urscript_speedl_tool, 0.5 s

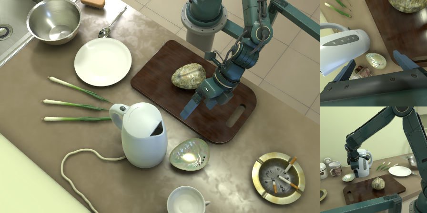R 109 894 416, -45 85 -27, 69 53 50, 110. Camera 1030, 0 90 43, 100 0 0

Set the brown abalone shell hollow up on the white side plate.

speedl(in_tool([-0.092, -0.047, 0.056, 0.02, 0.18, -1.60]), a=5)
rq_move(0)
